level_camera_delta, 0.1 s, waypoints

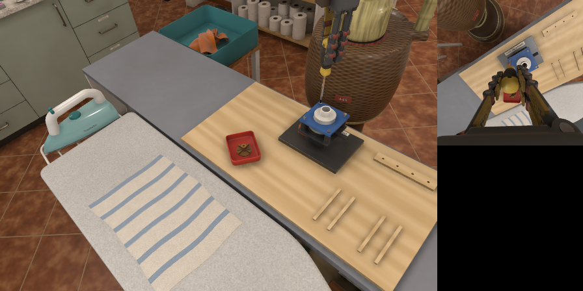R 225 459 687, 1 100 0, 27 0 -96, 31. Camera 747, -9 75 66, 99 12 0

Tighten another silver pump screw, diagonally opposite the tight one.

R501502500501590500491
